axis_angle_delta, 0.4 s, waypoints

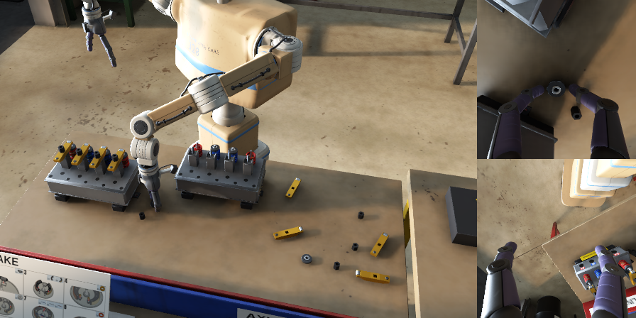R 324 -307 299, 0 0 -100, 0 100 0, 126, tips 0 -74 146, 0 74 147. L 490 148 16, 0 0 -100, 38 93 0, 40, tips 0 29 146, 0 -28 146. Base. Camera 1024 1033 1142, -53 -50 -68, -70 72 1

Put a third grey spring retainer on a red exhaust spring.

right position: 0.0 0.0 0.0; thumb: 0.0 0.0 0.0; index: 0.0 0.0 0.0
left position: 0.0 0.0 -0.2; rotation: 0.01 -1.00 0.10 0.2; gripper: 3.4; thumb: 0.0 -0.5 0.0; index: 0.0 0.4 0.0
base: 0.0 0.0 0.0
